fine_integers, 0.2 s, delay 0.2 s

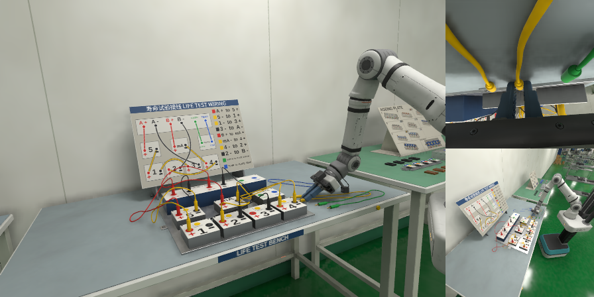R 548 -100 16, 56 60 -57, -73 68 0, 10. Base. Camera 225 874 421, 58 -79 -19, -81 -58 -7
54789,-10032,1648,-8886,20285,4609,1026,0,0,0

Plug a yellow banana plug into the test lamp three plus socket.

54831,-10021,7848,-8887,20291,4605,0,3,0,-1
